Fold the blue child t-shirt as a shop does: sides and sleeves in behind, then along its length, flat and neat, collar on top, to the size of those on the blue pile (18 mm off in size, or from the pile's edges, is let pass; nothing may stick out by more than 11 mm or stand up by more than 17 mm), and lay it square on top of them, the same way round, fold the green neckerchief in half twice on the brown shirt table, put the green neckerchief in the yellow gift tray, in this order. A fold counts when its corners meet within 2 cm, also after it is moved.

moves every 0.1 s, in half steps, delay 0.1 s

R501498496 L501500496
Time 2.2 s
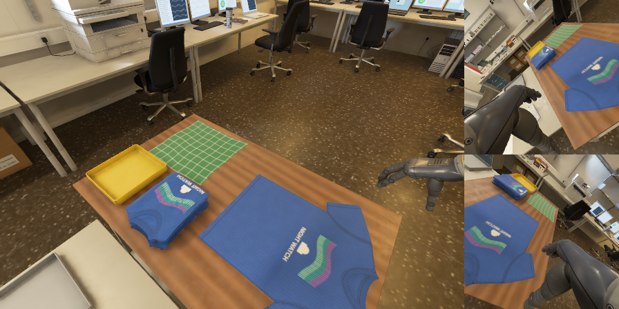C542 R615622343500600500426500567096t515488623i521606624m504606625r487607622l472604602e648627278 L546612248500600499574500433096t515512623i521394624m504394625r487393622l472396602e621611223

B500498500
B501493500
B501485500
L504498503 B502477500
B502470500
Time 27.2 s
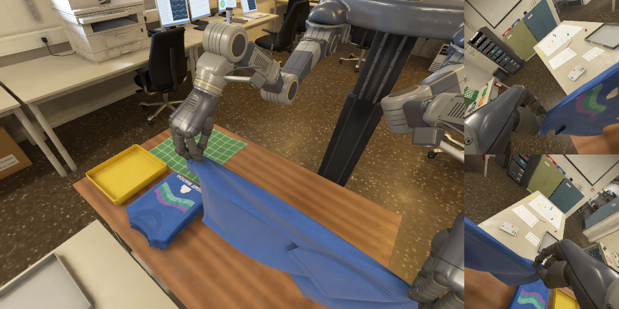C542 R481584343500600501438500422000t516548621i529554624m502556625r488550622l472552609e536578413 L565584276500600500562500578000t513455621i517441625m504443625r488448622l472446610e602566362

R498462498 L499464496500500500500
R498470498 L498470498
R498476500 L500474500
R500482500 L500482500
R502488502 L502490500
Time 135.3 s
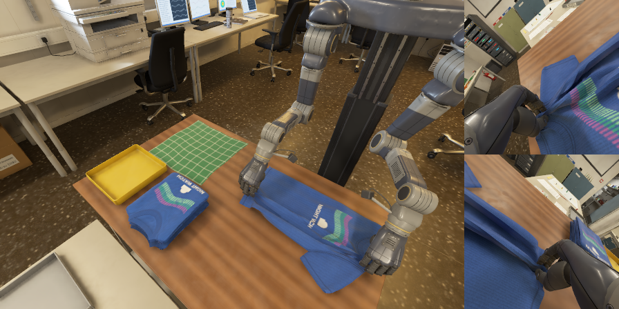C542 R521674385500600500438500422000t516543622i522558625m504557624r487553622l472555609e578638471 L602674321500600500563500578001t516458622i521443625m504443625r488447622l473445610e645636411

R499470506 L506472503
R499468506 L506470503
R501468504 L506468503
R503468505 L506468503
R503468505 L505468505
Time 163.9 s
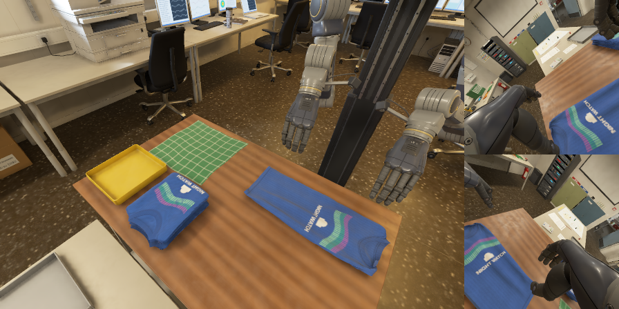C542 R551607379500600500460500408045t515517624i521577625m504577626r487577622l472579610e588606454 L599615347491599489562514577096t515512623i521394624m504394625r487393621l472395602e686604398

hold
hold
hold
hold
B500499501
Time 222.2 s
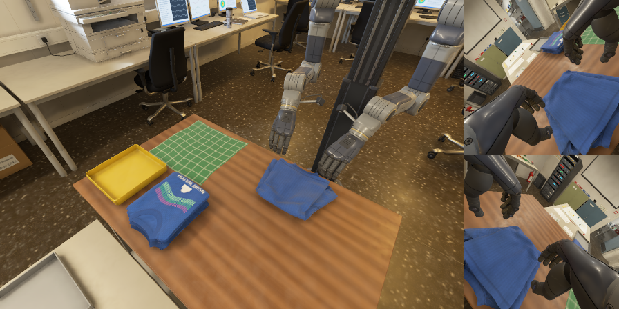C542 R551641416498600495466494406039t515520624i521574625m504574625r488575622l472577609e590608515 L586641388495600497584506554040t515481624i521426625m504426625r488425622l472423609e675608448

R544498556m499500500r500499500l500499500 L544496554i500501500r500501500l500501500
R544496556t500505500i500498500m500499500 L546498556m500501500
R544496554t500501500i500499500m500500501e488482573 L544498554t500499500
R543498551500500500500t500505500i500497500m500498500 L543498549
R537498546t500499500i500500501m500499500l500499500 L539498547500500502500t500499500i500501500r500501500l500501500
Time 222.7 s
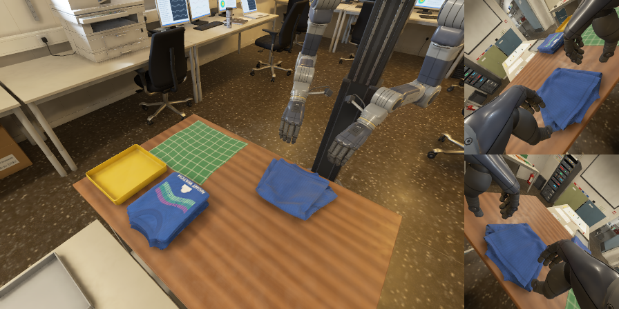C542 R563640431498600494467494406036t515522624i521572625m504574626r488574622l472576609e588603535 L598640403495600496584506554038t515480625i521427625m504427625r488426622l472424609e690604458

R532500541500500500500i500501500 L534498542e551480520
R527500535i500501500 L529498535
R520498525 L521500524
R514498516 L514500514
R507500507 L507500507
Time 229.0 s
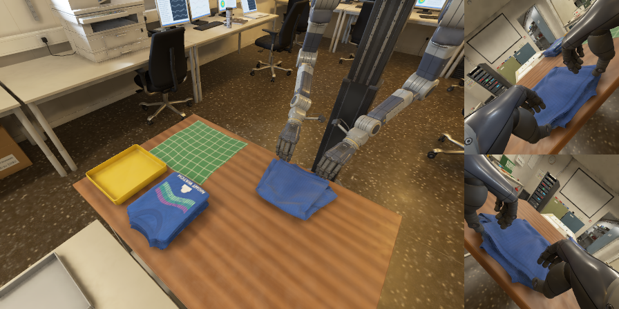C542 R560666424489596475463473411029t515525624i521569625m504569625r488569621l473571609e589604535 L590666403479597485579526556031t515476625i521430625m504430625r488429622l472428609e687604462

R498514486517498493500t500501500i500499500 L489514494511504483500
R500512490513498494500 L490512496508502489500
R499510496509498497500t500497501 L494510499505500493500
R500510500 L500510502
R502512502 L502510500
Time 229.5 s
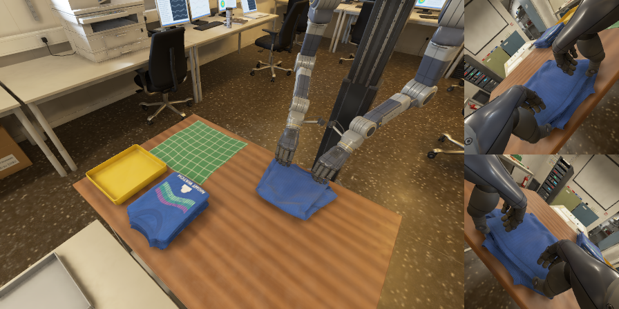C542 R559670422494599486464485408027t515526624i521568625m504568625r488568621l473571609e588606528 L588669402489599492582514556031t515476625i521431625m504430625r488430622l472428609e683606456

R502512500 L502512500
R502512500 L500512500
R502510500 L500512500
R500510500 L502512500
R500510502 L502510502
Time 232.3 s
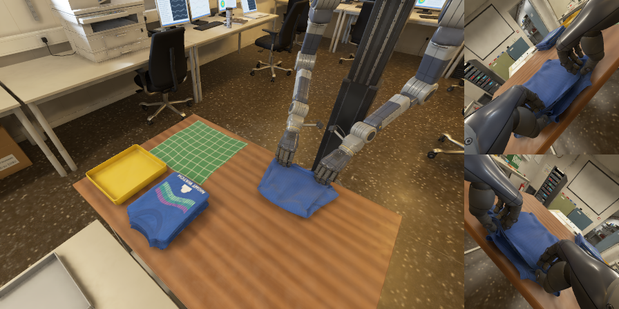C542 R561674425491597477465475410005t516542621i521560624m504562624r488559622l472561610e589605532 L590674404481597486580523555003t516458621i521441624m504439624r488442622l472440609e685605460

R502500502496500501500 L504500503500500502500i499506498m500502499
Rm500498500 L502500502499500504500t500495498m500503499r500502500l500501500
Rt500503499 Lt500494498i499507498l500501500
hold
Rt500504499i500496499r500499500
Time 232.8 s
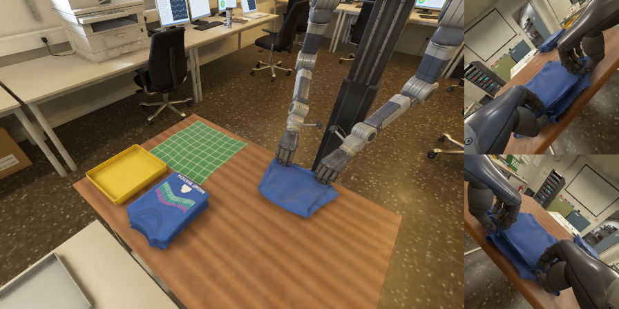C542 R561674425490596475465473410004t516542621i521560624m504562625r488559622l472560609e590604532 L590674404478597486580526555002t516458622i521441625m504441624r488444622l472443609e686604461

Li500507498m500503499l500501500
Rm500498499l500499500
Ri500495499r500499500 Lr500501500
Rt500504499m500497499
Lt500493498
Rr500499500 Li500507498
Rt500505499l500499500 Lr500501499
Ri499495499r500498500 Ll500501500
Li499508497m501503499r500502500
R500500502498500502500t500506498i499494498m500497500l500499500 L502498500498500500500t500493497
R500496502i500493498m500496500 L502494500498500502500r500501500
R500490502495502503500r500499499 L502490500497500504500
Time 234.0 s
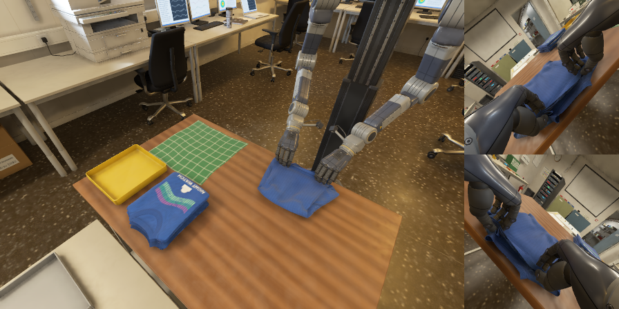C542 R561674425490596474465472411003t516542622i521559625m504560625r488556622l472558609e590604533 L590674404478597485580526554001t516458622i521441625m504442624r488446622l472444609e686604461

R500486502493500503500t500507498r500498499l501499500 L502484500495500507500
R498482502491500503500m501497499l501498500 L500480498494500509500
R498478500489500504500i499493498 L500480498495500507500
R498476498489500504500i499492498m500497499 L500478498495500507500
R498476498491500503500t500508497m500497499r500499500 L500476498494500509500
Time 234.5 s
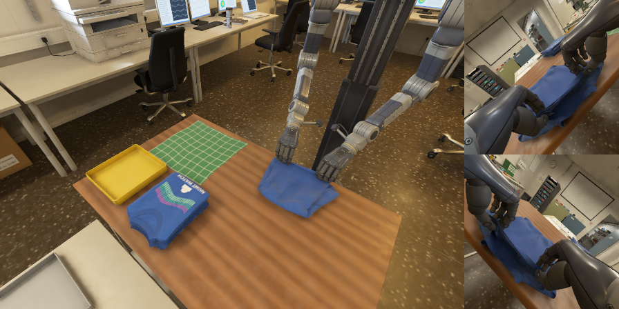C542 R560669424487593467466464413002t516542622i521559625m504558625r488554621l473556609e594603535 L590669403473594481578533553001t516458622i520441625m504442624r488447622l472444609e688603463

R498474500491500503500m500497499l500499500 L499472496493500509500
R498472500491500505500i500492497m500497499 L499472496493500509500
R498476500493500505500 L501476496494500509500
R498480500493500503500r500499500 L500480498497500508500
R500488502 L500488498497500504500
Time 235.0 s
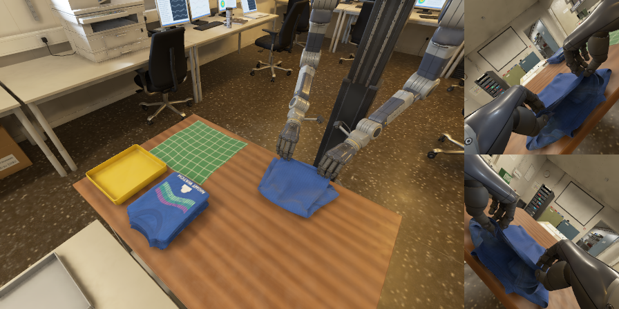C542 R559663424484590460467457416000t516542622i521559625m504556624r488553621l473555609e596602536 L589663402465591476575543551001t516458622i520441625m504442624r488447622l472444609e690602465

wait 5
R502498502
hold
hold
hold
R500492500 L500492500
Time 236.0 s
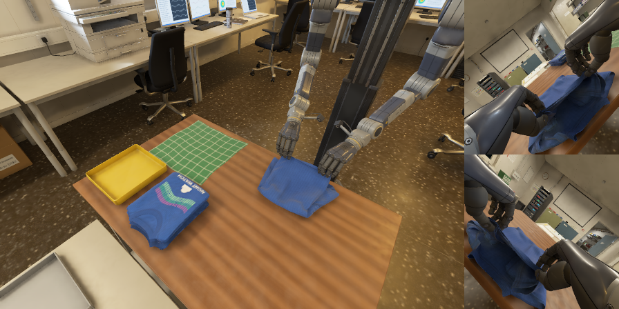C542 R559662424484590459467456416000t516542622i521559625m504556624r488553621l473555609e596602537 L589662402464590475574544551001t516458622i520441625m504442624r488447622l472444609e690602465

R498484498 L499484496
R495474493502498500500 L495474491500502498500
R491466491502496498500 L492466489500504498500
R490458486502496498500 L490458484502504498500
R488456484e455500501 L489456482
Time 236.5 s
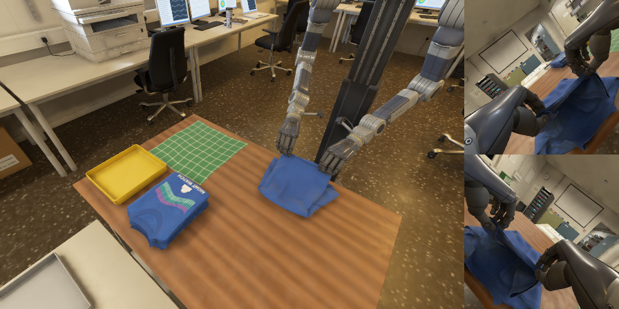C542 R557654421486591460469458415000t516542622i521559625m504556624r488553621l473555609e588602538 L587654399465591477576542550001t516458622i520441625m504442624r488447622l472444609e692603460

R486456484502498500500e462500494 L489456482502502498500
R488460484504498499500 L488460484503502496500
R488462484 L486462484
R487466482504500499500 L487464482501500496500
R485468481506500499500 L485466479503500494500
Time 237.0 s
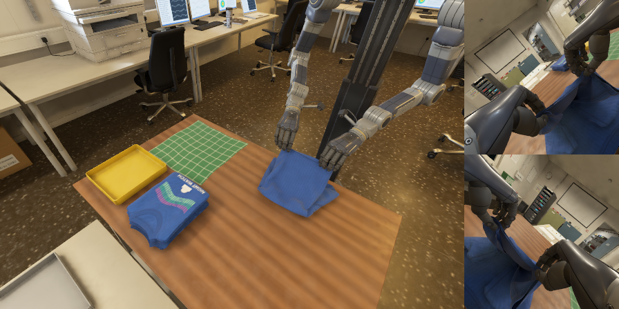C542 R553644416487592463469461413000t516542622i521559625m504556624r488553621l473555609e581603535 L583644394467592479578539549001t516458622i520441625m504442624r488447622l472444609e689605455

R483468479506500499500 L483468477503500494500
R483468477506500499500 L483468477503500494500
R483470477507500497500 L483468477503500494500
R483474477507500497500 L483472477505500493500
R481478477506500499500 L483476477505500493500
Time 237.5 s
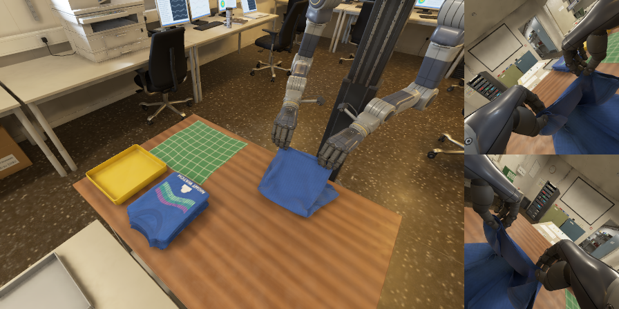C542 R549636410489594469468467411000t516542622i521559625m504556624r488553621l473555609e585607523 L578636387473595483580532551001t516458622i520441625m504442624r488447622l472444609e679607450

R481480477508500499500 L482480475503500494500
R479482476509500497500 L480482475503500494500
R478484474509500497500 L478482474503500492500
R478484474507500497500 L478482472505500493500
R479486476507500497500e527490421 L480486473505500493500i500508498
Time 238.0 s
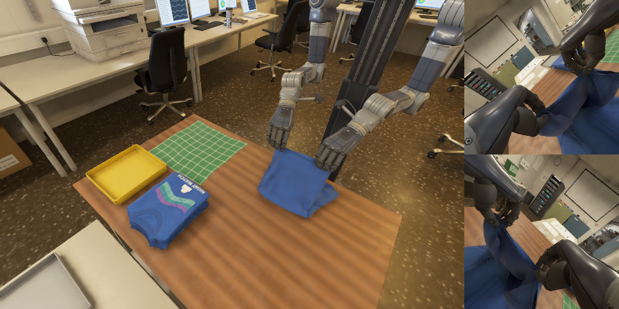C542 R544632403492597476468474409000t516542622i521558625m504556624r488553621l473555609e594607506 L573631381478597486582526552001t516458622i520442625m504442624r488447622l472444609e669608444

R481488479506500499500 L481488477503500494500
R486490484506500499500 L486490484501500496500
R491492491 L491492491501500496500
R496494497
hold
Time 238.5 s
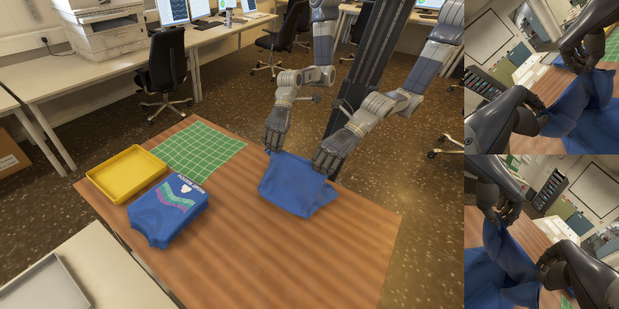C542 R540630399493598480468479408000t516542622i521558625m504556624r488553621l473555609e598605490 L569629376483598489583520552001t516458622i521442625m504442624r488447622l472444609e660607438

hold
hold
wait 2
B502500500
B508500500
B519500500
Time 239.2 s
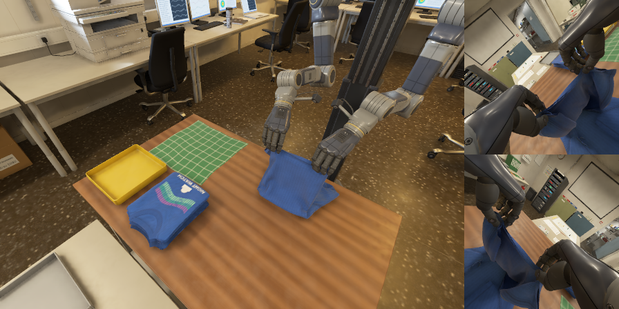C542 R539630398493598480468479408000t516542622i521558625m504556624r488553621l473555609e597605489 L569629376483598489583521552001t516458622i521442625m504442624r488447622l472444609e659607438

B531500500
B540500499
B546500499
B550500499
B551500499
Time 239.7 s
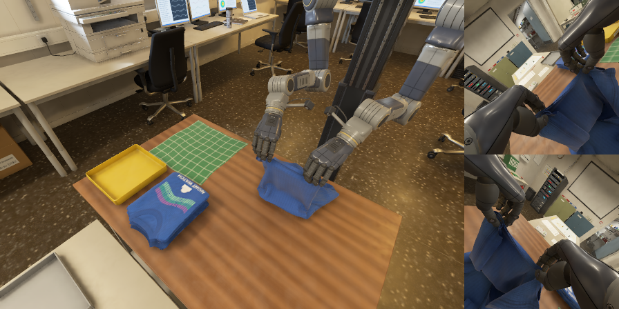C542 R529630385493598480467479408000t516542622i521558625m504556624r488553621l473555609e587605476 L558629362483598489583521552001t516458622i521442625m504442624r488447622l472444609e649607425

B549500499
B544500500
B538500500
B529500499
B518500499
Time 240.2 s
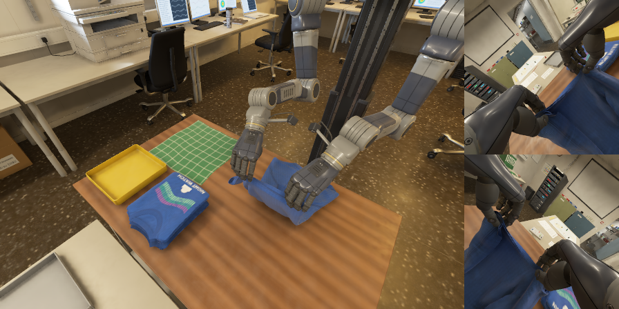C542 R511630364493598480467479408000t516542622i521558625m504556624r488553621l473555609e570605455 L541629341483598489583520552001t516458622i521442625m504442624r488447622l472444609e631607403

Rt501509497 B507500500
hold
hold
hold
Rl500499500
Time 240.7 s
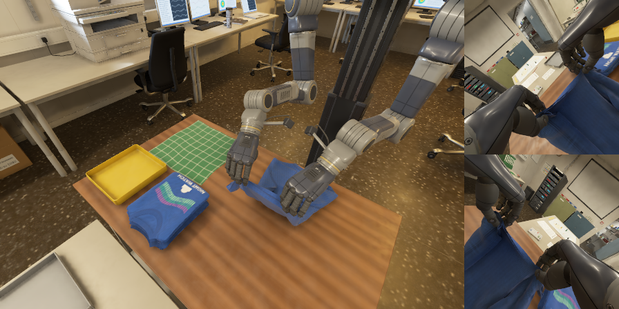C542 R510629363493598480467479408000t516542623i521559625m504556624r488553621l473555609e569605454 L540629340483598489583521552001t516458622i521442625m504442624r488447622l472444609e630607401

hold
hold
hold
hold
hold
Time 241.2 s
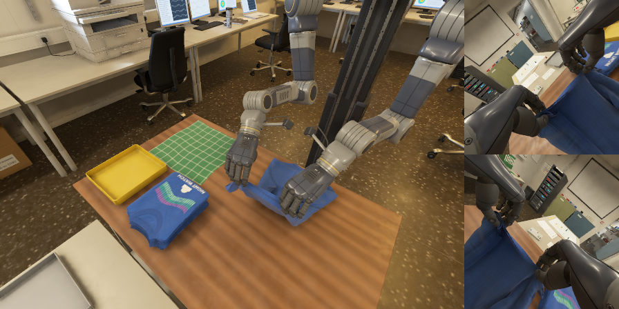C542 R509630362493598480467479408000t516542623i521559625m504556624r488553621l473554609e568605453 L539629339483598489583521552001t516458622i521442625m504442624r488447622l472444609e630607401

hold
hold
R500502500 L500502500
R502512502e501514496 L502512500e498514498
R502530502e500532498 L502528502e498532500
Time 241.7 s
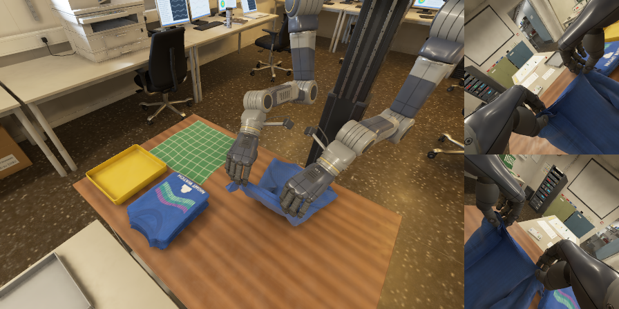C542 R509630362493598480467479408000t516542623i521559625m504556624r488553621l473554609e569606453 L539630339483598489583521552001t516458622i521442625m504442624r488447622l472444609e630608401

R502544502e498542498 L502544502e498542500
R500548502e498542500 L502550500e500542500
R500548502e500542500 L502548500e502542500
R502542502e500542498 L502542502e500542500
R502530502e501540494 L502530502e496542497
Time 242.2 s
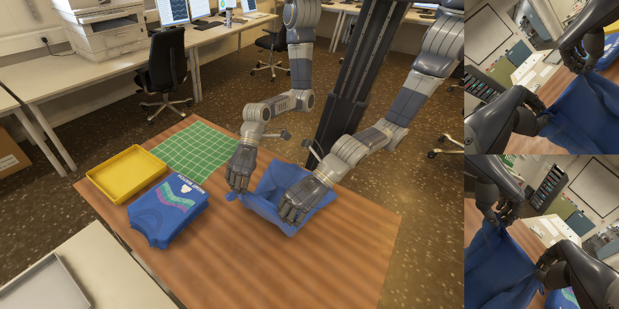C542 R509643362493598480467479408000t516542623i521559625m504556624r488553621l473554609e568617454 L539642339483598489583520552001t516458622i521442625m504442624r488447622l472444609e630620401

R502514502e501528492 L502514502e494528497
hold
hold
hold
hold
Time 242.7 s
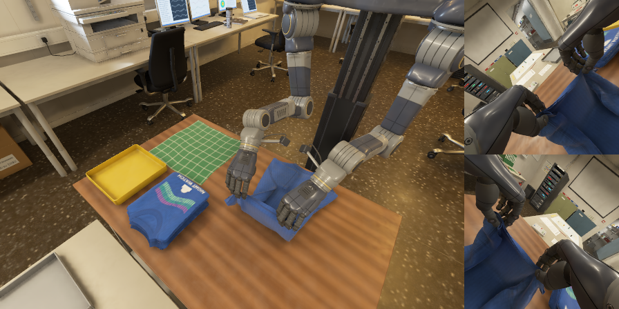C542 R510646362493598480467479408000t516542623i521559625m504556624r488553621l473554609e569621453 L539645339483598489583521552001t516458622i521442625m504442624r488447622l472444609e630623401

hold
R496502497 L499502496
R493506493502500498500 L493506491500500498500
R488510486504500499500 L488510484503500496500
R483516479506500499500 L483516479503500494500
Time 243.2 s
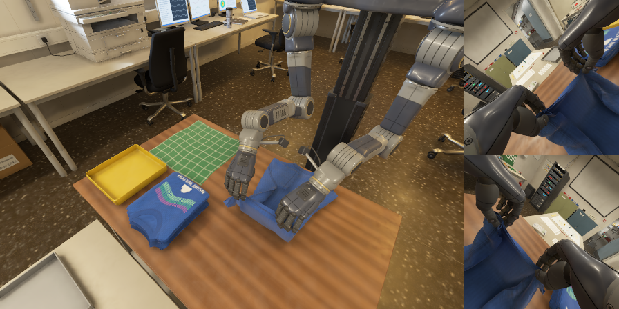C542 R508647360494598482467481408000t516542623i521559625m504556624r488553621l473554609e568620449 L538647337484598490583519552001t516458622i521442625m504442624r488447622l472444609e627623400

R480520475506500499500 L480520473503500494500
R478522470509500497500 L479522468505498493500
R476524470509500497500 L477524468505498493500
R476524470509500497500 L477524468505500493500
R478524472509500497500 L478524470503500492500
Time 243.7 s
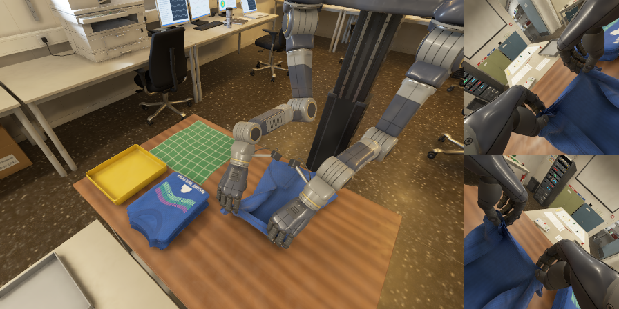C542 R502654352497599490467489406000t516542623i521559625m504556624r488553621l473554609e565614436 L532654328491599495584510553001t516458622i521442625m504442624r488447622l472444609e618619392

R480522473509500497500 L480524473503500492500
R481522477506500499500 L481524477503500492500
R481522477506500499500 L483522477503500494500
R483522479509500497500 L483522479503500494500
R483522479509500497500 L483524479505500493500
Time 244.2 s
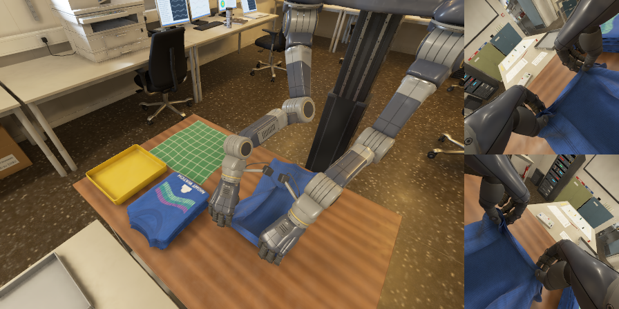C542 R497661345499600498467498406000t516542623i521559625m504556624r488553621l473554609e558608426 L526661321498600499585503553001t516458622i521442625m504442624r488447622l472444609e609614385

R485524479507500497500 L485524479505500493500
R487524482507500497500 L487522482503498494500
R488520486506500499500 L488520484503498494500
R490518488506500499500 L490518486503500494500
R492516489504502499500 L492516489501500496500t500492497
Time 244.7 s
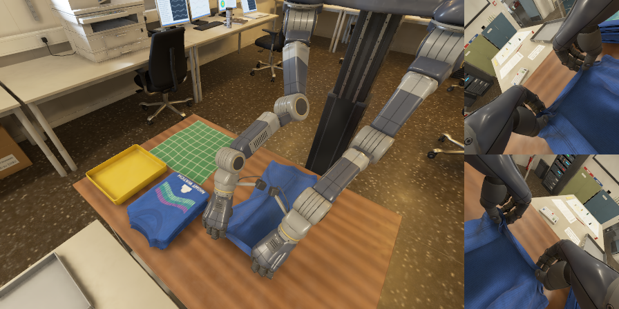C542 R493668340502600505467505406000t516542623i521559625m504556624r488553621l473554609e549602420 L523667316504600503584495554001t516458622i521442625m504442624r488447622l472444609e602607378

R491514491504500499500 L493516491501500496500
R493514493504500499500 L493516491503500496500
R493512493 L495514491503500496500
R495510493502500500500 L497512493501500496500
R496510497504500499500 L497508495500500498500
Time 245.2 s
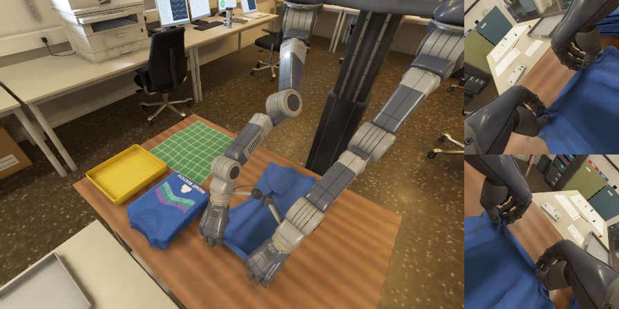C542 R491672337503600508467509406000t516542623i521559625m504556624r488553621l473554609e542596417 L521672313508600505584491553001t516458622i521442625m505442624r488447622l472444609e597600372

R496506499 L498506498500500498500
R498502500 L500502498
L502500500500500500500
hold
hold
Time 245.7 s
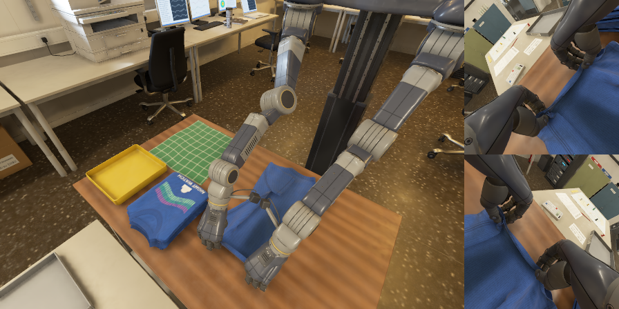C542 R490673336504599510467510406000t516542623i521559625m504556624r488553621l473554609e538594416 L520673312509599506584490553001t516458622i521442625m504442624r488447622l472444609e595597370

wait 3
Rt500505498i500494498m500499500r500501501l500502500 Lt500495499i500505498m500502500r500499500l500499500
R500498502498500502500t499496500i500499499m500503500r500506501l500506500 L504498501500500502500t499504501i500499500m500498501r500494500l500494500
Rt499490502i500503500m500506501r500509500l500505499 L502498500497500504500t499509502i500496500m500496501r500491500l500493500
R502498502496500501500t499490502l500508500 Lt499510501i500496500m499496500l500493500
Rt499489502i500507501m500507501r500508500l500508500 L502498502498500502500t499511501i500493500m500494500r500493500l501492500
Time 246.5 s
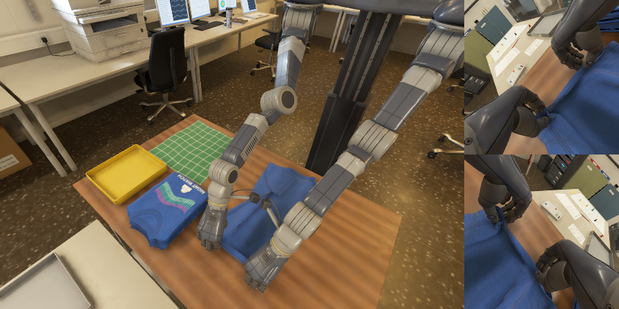C542 R490673335503600508467508406011t515534624i521561625m504561625r488561621l473560609e539595416 L520673312507600505584491553012t515466624i521439625m504439625r488439622l472438609e596598371

R502498502498500502500t500495500i500504500m500503500r500504500 L500496500497500504500t500505500i500497500m500497500r500497500l501496500
R500494502496500501500t500494500i500506500m500506500r500506500l500507500 L502494500497500504500t500506500i500494500m500494500r500494500l500494500
R502494502494500501500t500498500i500502500m500502500r500502500l500503500 L502494500497500506500t500503500i500497500m500496500r500496500
R502492502493500503500t500494500i500506500m500506500r500506500l500506500 L502492502497500506500t500506500i500494500m500494500r500494500l500494500
R501490504493500503500t500497500i500503500m500503500r500503500l500503500 L502490502497500506500t500504500i500497500
